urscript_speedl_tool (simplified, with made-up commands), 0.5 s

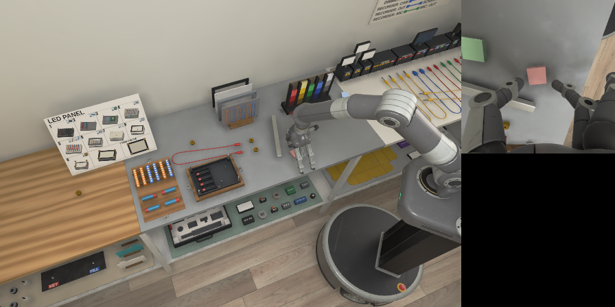R 314 1296 854, 1 100 -1, 36 -1 -93, 55, tips 0 -41 176, 30 124 157, 0 38 178, -30 124 157. Base. Camera 1334, 0 84 54, 100 0 0

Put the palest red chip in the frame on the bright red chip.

speedl(in_tool([-0.001, -0.001, 0.032, 0.00, 0.00, 0.00]), a=5)
rq_move(210)
set_thumb([0.000, 0.011, 0.000])
set_index([0.000, 0.000, 0.000])
set_middle([0.000, -0.013, 0.000])
set_ring([0.000, 0.000, 0.000])
set_base([0.000, 0.000, 0.000])
